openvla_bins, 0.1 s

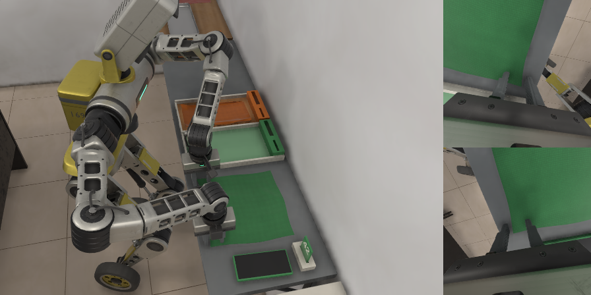R -22 263 1097, -1 67 74, 98 -14 14, 34. L -64 108 1238, -1 67 74, -98 14 -15, 34. Base. Camera 1845, 6 -68 -73

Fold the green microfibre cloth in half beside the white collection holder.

128 128 128 127 128 128 80 128 128 128 128 129 129 79 128 128 128
